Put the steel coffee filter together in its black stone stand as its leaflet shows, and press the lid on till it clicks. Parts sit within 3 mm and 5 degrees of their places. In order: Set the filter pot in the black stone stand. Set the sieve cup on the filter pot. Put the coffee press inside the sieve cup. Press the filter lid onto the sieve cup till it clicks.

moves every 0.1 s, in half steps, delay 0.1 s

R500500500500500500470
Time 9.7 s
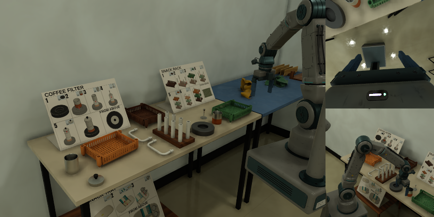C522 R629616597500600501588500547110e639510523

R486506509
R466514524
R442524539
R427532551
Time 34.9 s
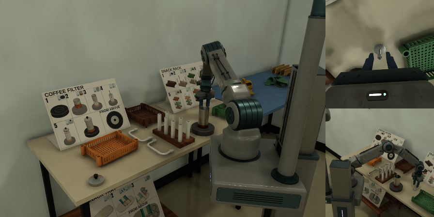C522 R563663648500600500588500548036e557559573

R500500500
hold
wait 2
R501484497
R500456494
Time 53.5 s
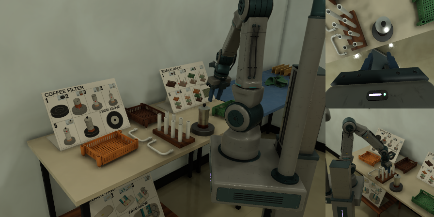C522 R563618577488597522588500548040e576505497

hold
hold
hold
hold
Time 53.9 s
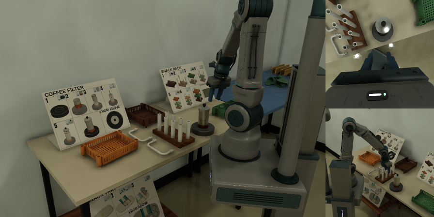C522 R563618577488597522588500548040e576505497

hold
hold
hold
hold
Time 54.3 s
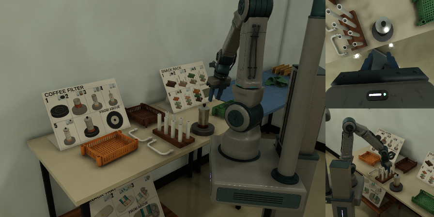C522 R563618577488597522588500548040e576505497

done
